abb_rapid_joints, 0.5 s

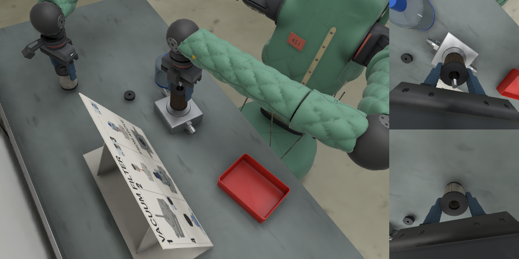R joints -48 114 46 96 105 -83 -162, 751 -571 71, 0 0 -100, 9 -100 0, 54. L joints 107 9 -91 103 106 -88 93, 607 -216 124, 0 1 -100, 0 100 1, 54. Torso joints 443. Camera 1153 170 897, -49 -28 -82, -60 79 9
T_ROB_R: MoveAbsJ [-48.4,113.8,46.1,96.1,104.8,-83.5,-162.1], vmax, fine, tool0;
T_ROB_R: g_MoveTo 54.1;
T_ROB_L: MoveAbsJ [106.6,8.9,-91.0,102.6,105.6,-88.0,93.2], vmax, fine, tool0;
T_ROB_L: g_MoveTo 54.5;
Set_torso [443.0];

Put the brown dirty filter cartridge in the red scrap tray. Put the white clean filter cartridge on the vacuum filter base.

T_ROB_R: MoveAbsJ [-44.2,115.0,49.2,102.0,107.4,-88.2,-154.9], vmax, fine, tool0;
T_ROB_R: g_MoveTo 44.3;
T_ROB_L: MoveAbsJ [112.3,9.5,-85.8,98.4,112.3,-94.2,90.5], vmax, fine, tool0;
T_ROB_L: g_MoveTo 45.2;
